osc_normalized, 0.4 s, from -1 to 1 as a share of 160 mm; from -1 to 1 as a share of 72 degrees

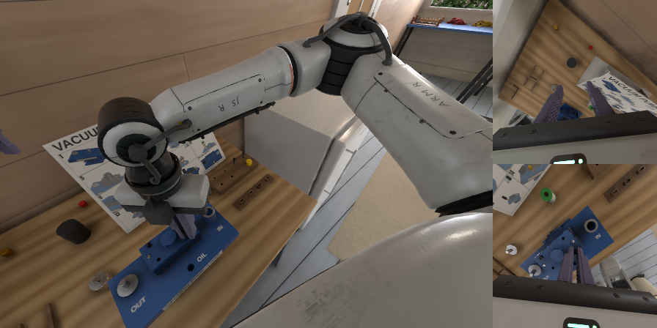R 344 12 934, 0 0 -100, -46 -89 0, 7. L 539 282 1087, 0 0 -100, 91 -41 0, 54. Base. Camera 143 -34 1311, 63 -29 -72, -42 -91 0

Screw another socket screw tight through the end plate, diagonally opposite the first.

[-0.001, 0.000, 0.000, 0.002, -0.009, -0.529, 0.99, 0.000, 0.000, 0.000, 0.000, 0.000, 0.000, 0.15, 0.000, 0.000, 0.000]
